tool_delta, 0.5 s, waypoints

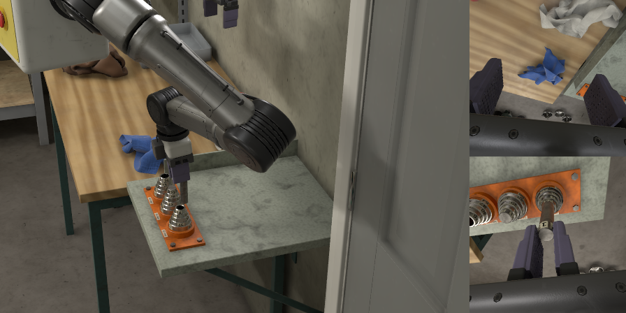R -115 896 1480, 9 99 4, 33 0 -94, 16. L -33 728 2023, 0 100 0, 51 0 -86, 94. Camera 1057, 0 50 87, 100 -1 0

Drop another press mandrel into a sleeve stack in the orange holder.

R489500506500500500491 L501500500
